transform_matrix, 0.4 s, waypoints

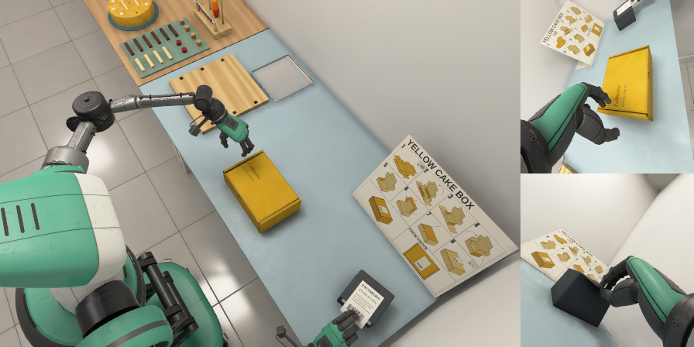R 562 -421 838, 93 -3 -36, 36 8 93, 0, tips 15 41 124, 23 54 125, 6 53 126, -10 40 63, -21 40 56. L 567 206 916, -2 4 -100, -55 83 4, 52, tips 15 -13 125, 23 -80 125, 6 -80 125, -10 -40 66, -22 -39 60. Base. Camera 263 -405 1965, 27 40 -88, 83 -56 -1
right matrix: -0.002 0.358 0.934 0.562 0.996 0.083 -0.030 -0.421 -0.089 0.930 -0.357 0.838; gripper: 0.000; thumb: 0.015 0.041 0.124; index: 0.023 0.054 0.125; middle: 0.006 0.053 0.126; ring: -0.010 0.040 0.063; little: -0.021 0.040 0.056
left matrix: -0.836 -0.549 -0.021 0.567 -0.549 0.835 0.036 0.206 -0.002 0.042 -0.999 0.916; gripper: 0.052; thumb: 0.015 -0.013 0.125; index: 0.023 -0.080 0.125; middle: 0.006 -0.080 0.125; ring: -0.010 -0.040 0.066; little: -0.022 -0.039 0.060
base: 0.000 0.000 0.000

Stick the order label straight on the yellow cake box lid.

right matrix: -0.004 0.385 0.923 0.557 0.995 0.092 -0.034 -0.423 -0.098 0.918 -0.384 0.853; thumb: 0.016 0.053 0.119; index: 0.022 0.047 0.123; middle: 0.005 0.045 0.122; ring: -0.010 0.041 0.058; little: -0.021 0.041 0.054
left matrix: -0.836 -0.549 -0.021 0.567 -0.549 0.835 0.036 0.205 -0.002 0.042 -0.999 0.917; thumb: 0.015 -0.014 0.125; middle: 0.006 -0.081 0.125; little: -0.021 -0.039 0.060
